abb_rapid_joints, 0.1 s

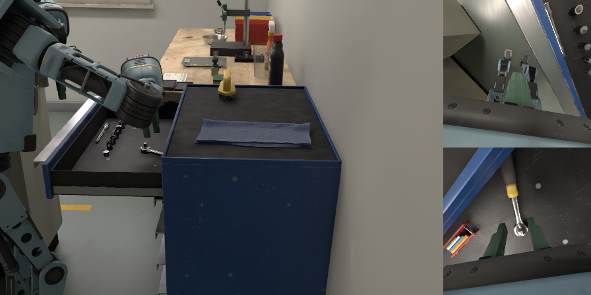R joints 57 52 -61 120 57 -102 135, 376 -281 80, 5 -16 -99, -97 -23 -1, 37. L joints 102 22 -105 133 -99 78 -68, 251 57 144, 1 -1 -100, 1 -100 1, 0. Torso joints 508. Camera -463 -1467 654, 64 66 -40, 72 -69 1
T_ROB_R: MoveAbsJ [56.5,52.2,-61.4,119.6,57.2,-101.7,135.0], vmax, fine, tool0;
T_ROB_R: g_MoveTo 37.3;
T_ROB_L: MoveAbsJ [102.3,21.8,-104.7,133.0,-98.6,78.1,-67.7], vmax, fine, tool0;
T_ROB_L: g_MoveTo 0.0;
Set_torso [507.8];

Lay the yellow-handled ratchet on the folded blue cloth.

T_ROB_R: MoveAbsJ [54.3,52.4,-62.3,117.4,54.7,-98.5,133.7], vmax, fine, tool0;
T_ROB_L: g_MoveTo 0.1;
